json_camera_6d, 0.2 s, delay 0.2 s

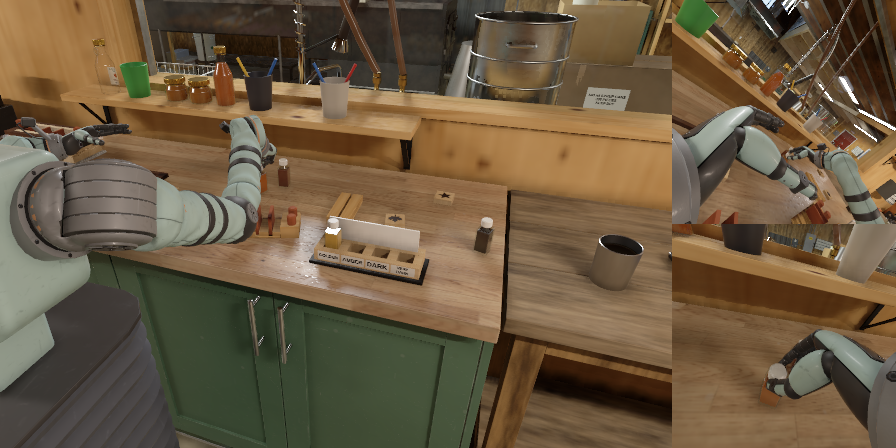R -213 -159 1250, -37 56 74, 69 -37 63, 11, tips 13 23 105, 12 57 105, 5 37 62. L -529 -211 1075, 98 5 -19, -19 51 -84, 81, tips 13 10 103, 18 -89 104, 3 -89 105. Base. Camera 1494, 0 -86 -51
{"right": {"position": [-0.213, -0.159, 1.250], "rotation": [-0.627, -0.740, 0.245, 0.685, -0.374, 0.625], "gripper": 0.011, "thumb": [0.013, 0.023, 0.105], "index": [0.012, 0.057, 0.105], "middle": [0.005, 0.037, 0.062]}, "left": {"position": [-0.529, -0.211, 1.075], "rotation": [-0.053, -0.858, -0.511, -0.193, 0.511, -0.838], "gripper": 0.081, "thumb": [0.013, 0.010, 0.103], "index": [0.018, -0.089, 0.104], "middle": [0.003, -0.089, 0.105]}, "base": [0.000, 0.000, 0.000]}

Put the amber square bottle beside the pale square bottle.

{"right": {"position": [-0.213, -0.159, 1.250], "rotation": [-0.627, -0.740, 0.245, 0.685, -0.374, 0.625], "gripper": 0.000, "thumb": [0.014, 0.034, 0.101], "index": [0.015, 0.046, 0.102], "middle": [0.005, 0.037, 0.059]}, "left": {"position": [-0.529, -0.211, 1.075], "rotation": [-0.052, -0.858, -0.512, -0.193, 0.511, -0.837], "gripper": 0.081, "thumb": [0.013, 0.010, 0.103], "index": [0.018, -0.089, 0.104], "middle": [0.003, -0.089, 0.105]}, "base": [0.000, 0.000, 0.000]}
